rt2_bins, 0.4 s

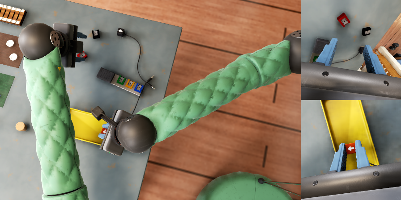R 663 223 877, 45 25 -86, 49 -87 0, 19. L 889 119 931, 11 -42 -90, 62 -68 39, 54. Camera 462 222 1762, 20 -17 -96, -66 -75 0

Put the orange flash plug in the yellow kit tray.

0 128 128 126 128 128 128 255 128 128 128 128 128 128 129
